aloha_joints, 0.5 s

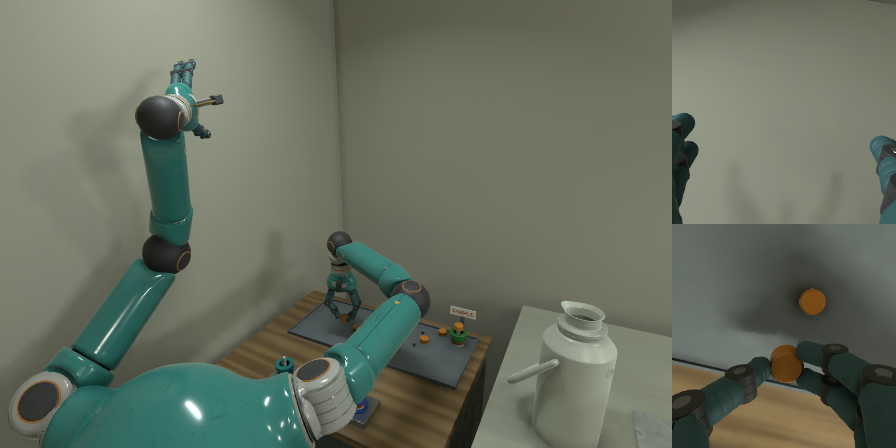R joints 117 72 -65 81 -86 99 -38, 614 -293 83, 1 -1 -100, -27 -96 0, 17, tips 0 -17 145, 12 17 146, -12 16 146. L joints 164 5 1 74 156 109 -162, 462 9 731, 100 2 8, 8 -12 -99, 126, tips 0 75 145, 12 -74 147, -12 -74 147. Torso joints 248. Base. Camera -484 -263 756, 94 -2 -33, -3 -100 -5
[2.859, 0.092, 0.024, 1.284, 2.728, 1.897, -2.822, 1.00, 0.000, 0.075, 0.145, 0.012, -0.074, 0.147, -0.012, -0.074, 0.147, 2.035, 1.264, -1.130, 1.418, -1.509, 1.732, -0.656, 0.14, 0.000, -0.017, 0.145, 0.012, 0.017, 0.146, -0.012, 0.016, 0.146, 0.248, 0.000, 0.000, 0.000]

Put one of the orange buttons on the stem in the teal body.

[2.859, 0.092, 0.023, 1.283, 2.728, 1.897, -2.821, 1.00, 0.000, 0.075, 0.145, 0.012, -0.074, 0.147, -0.012, -0.074, 0.147, 2.073, 1.295, -1.065, 1.836, -1.380, 1.781, -0.179, 0.02, 0.000, -0.007, 0.141, 0.012, 0.010, 0.144, -0.012, 0.009, 0.144, 0.248, 0.000, 0.000, 0.000]
